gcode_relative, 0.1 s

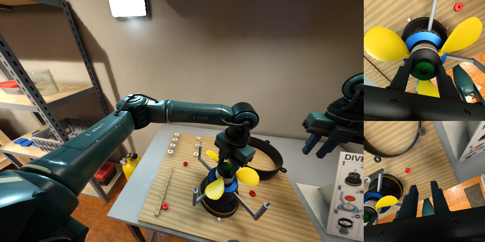R 509 -259 295, 0 0 -100, -10 -99 0, 24. L 428 -20 210, 0 0 -100, -61 -79 0, 44. Base. Camera 113 32 581, 79 30 -54, 35 -94 0

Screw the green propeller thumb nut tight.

T2 G91 G1 X0.0 Y0.0 Z0.0 A0.0 B0.0 C12.1 S43.6
